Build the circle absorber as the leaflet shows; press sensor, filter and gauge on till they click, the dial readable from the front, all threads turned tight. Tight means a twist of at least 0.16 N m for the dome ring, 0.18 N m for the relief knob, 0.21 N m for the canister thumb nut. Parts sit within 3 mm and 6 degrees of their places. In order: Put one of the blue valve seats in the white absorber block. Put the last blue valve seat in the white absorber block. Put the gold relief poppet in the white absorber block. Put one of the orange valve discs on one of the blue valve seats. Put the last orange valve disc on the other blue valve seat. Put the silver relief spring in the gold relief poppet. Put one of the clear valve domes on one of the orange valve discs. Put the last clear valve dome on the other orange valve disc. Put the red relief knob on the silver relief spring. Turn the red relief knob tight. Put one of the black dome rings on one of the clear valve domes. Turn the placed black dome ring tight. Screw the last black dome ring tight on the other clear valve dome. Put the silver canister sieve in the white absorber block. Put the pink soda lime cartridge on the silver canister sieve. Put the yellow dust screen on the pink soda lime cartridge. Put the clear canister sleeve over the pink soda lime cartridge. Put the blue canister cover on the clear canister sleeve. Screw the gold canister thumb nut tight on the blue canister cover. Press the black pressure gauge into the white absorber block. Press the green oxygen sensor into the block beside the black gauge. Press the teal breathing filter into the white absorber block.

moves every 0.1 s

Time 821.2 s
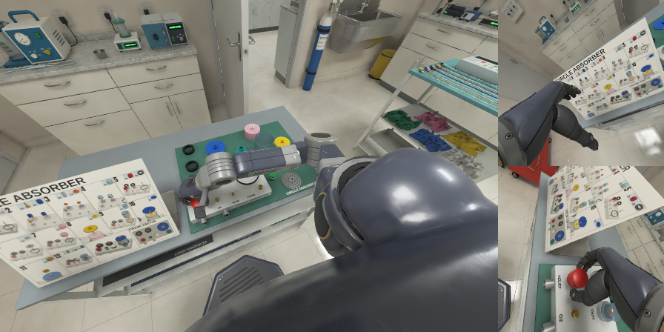C555 R453637307501600500400501509044t515517625i524576625m506576626r490542559l478541553e552594331 L381582245500600500550500413096t515512623i521394624m504394625r487393622l472396602e388594178 E470554

R501499500499457501500r500499504l500499503
R500499501499458501500r500500504l500500503
R500498500499458501500r500500502l500500502
R500499499499456501500r500500502
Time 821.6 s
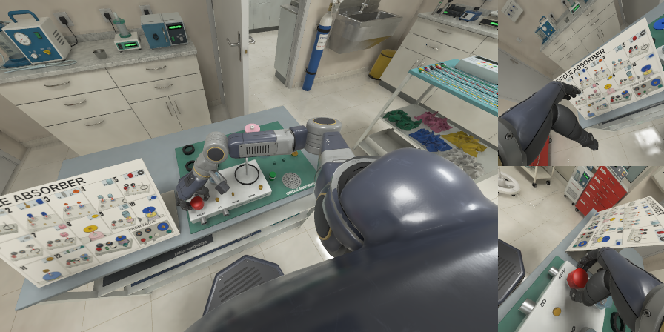C555 R453637307501600500411501455044t515517625i524576625m506576626r490541563l478540557e549586335 L381582245500600500550500413096t515512623i521394624m504394625r487393622l472396602e388594178 E470554

R500499500500451501500r500500502
R501499499500447501500l501500501e456494504
R501499499500446501500r500499501
R500499499500446500500r500499501l500499501e446487499
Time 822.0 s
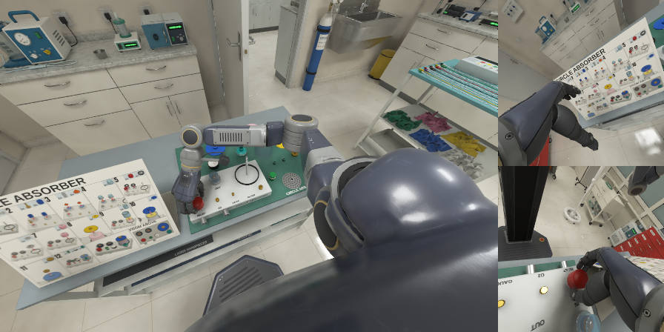C555 R453637307500600500475500403044t515517625i524576625m506576626r490541566l479540559e532585336 L381583245500600500550500413096t515512623i521394624m504394625r487393622l472396602e389594178 E470554

R501500499500446500500l500499501
R501500500500453500500t500506500i500495500m500494500e454486493
R501500500500473500500t500505499i500498500m500497499r500500499
R502501500501498500500t500501500r499500500
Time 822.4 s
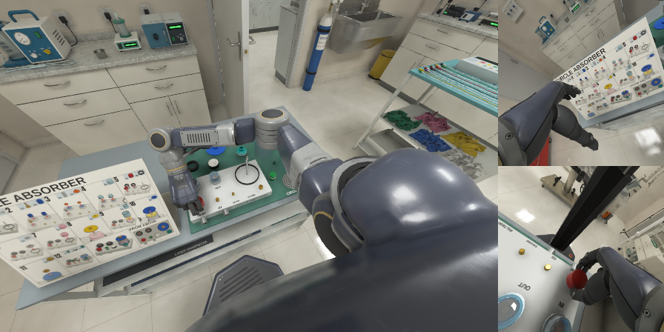C555 R453637307500600499538499408038t516520625i524573625m506573626r490540566l479539560e514579335 L381582245500600500550500413096t515512623i521394624m504394625r487393622l472396602e389594178 E470554

R503501500501526500500t500503499i500498499m500498499
R502501500500546500500t500510498i499495499m500494499r500500498l500500498e544513507
R502500500500554501500t501517497i499492499m500492498r501500497l501500497
R502499499500555500500t502517497i499492499m500491498e554510502
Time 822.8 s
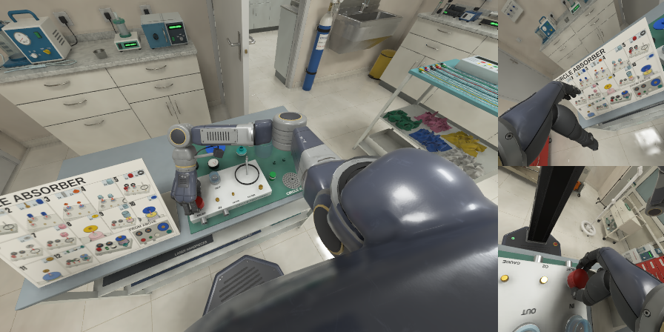C555 R453637307500600500483500402036t514521624i524572625m506572625r490540564l479539558e529584336 L381582245500600500550500413096t515512623i521394624m504394625r487393622l472396602e388594178 E470554

R501499499500555500500r500500497l501501497
R501500499500553501500r500500497e545504496
R501500499500549501500i499492498l500500498
R502500500500545500500t503517496r500500497l500500498e527505494
